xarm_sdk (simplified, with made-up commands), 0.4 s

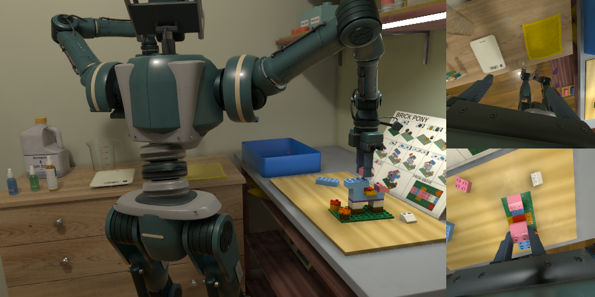R 185 -527 147, -1 1 -100, -91 -42 1, 30. L 380 260 402, 0 0 -100, 0 -100 0, 110. Base. Camera -897 -471 465, 92 32 -23, 32 -95 -4
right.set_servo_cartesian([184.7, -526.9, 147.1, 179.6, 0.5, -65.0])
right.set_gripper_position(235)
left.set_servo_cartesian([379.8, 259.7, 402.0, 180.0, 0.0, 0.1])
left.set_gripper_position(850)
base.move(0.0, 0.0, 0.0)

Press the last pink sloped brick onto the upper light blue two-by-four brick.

right.set_servo_cartesian([184.4, -528.0, 143.8, 179.5, 0.5, -64.8])
right.set_gripper_position(0)
left.set_servo_cartesian([380.2, 259.7, 401.8, 180.0, 0.0, 0.1])
base.move(-0.1, -0.1, 0.0)
